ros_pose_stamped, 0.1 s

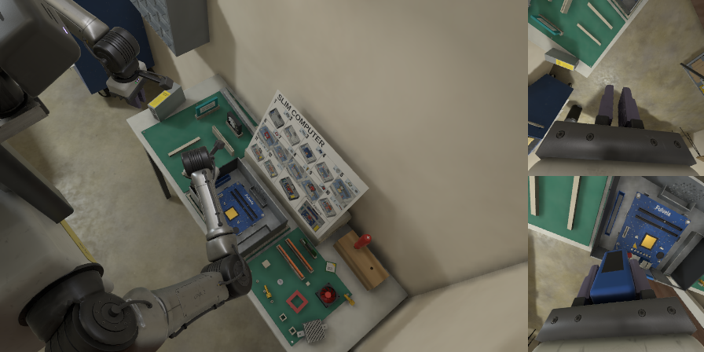R 443 39 193, 13 6 -99, 44 -90 0, 42. L 390 231 462, 0 0 -100, -91 -41 0, 12. Base. Camera 178 -395 1254, 35 27 -90, 72 -69 8
right_pose: {position: {x: 0.4433, y: 0.0387, z: 0.1932}, orientation: {x: -0.971, y: -0.228, z: -0.072, w: 0.016}}
right_gripper: {position: 0.0418}
left_pose: {position: {x: 0.3905, y: 0.2307, z: 0.4625}, orientation: {x: 0.839, y: -0.543, z: 0.001, w: 0.002}}
left_gripper: {position: 0.0119}
base: {forward: 0.0000, left: 0.0000, turn_left: 0.000}

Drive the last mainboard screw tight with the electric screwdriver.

right_pose: {position: {x: 0.4442, y: 0.0388, z: 0.1882}, orientation: {x: -0.971, y: -0.228, z: -0.073, w: 0.015}}
right_gripper: {position: 0.0319}
left_pose: {position: {x: 0.3904, y: 0.2307, z: 0.4625}, orientation: {x: 0.840, y: -0.542, z: 0.001, w: 0.002}}
